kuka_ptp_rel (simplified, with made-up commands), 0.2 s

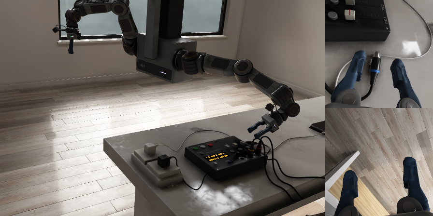R joints 154 -13 -52 101 -61 -50 -143, 372 -330 237, 12 4 -99, -47 -88 -9, 72. L joints 67 109 66 39 50 -95 12, 89 638 63, 71 -40 -57, -49 -87 1, 40. Torso joints 505. Base. Camera 1284 1260 645, -67 -65 -37, -72 69 7

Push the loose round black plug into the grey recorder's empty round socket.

L: PTP_REL {A1 8.70, A2 -0.38, A3 -6.86, A4 0.32, A5 -1.33, A6 3.21, A7 0.50}
